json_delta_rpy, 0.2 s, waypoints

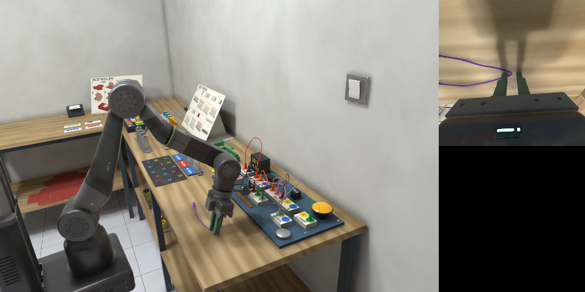R 443 -212 817, -26 3 -96, -10 -100 0, 20. Base. Camera 52 -1012 1483, 44 81 -38, 87 -49 -6

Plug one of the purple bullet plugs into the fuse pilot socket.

{"arm": {"position": {"x": -0.1, "y": 0.1, "z": 0.0}, "rotation": {"roll": -0.1, "pitch": -0.1, "yaw": 0.0}}, "base": {"forward": 0.0, "left": 0.1, "turn_left": 0.0}}
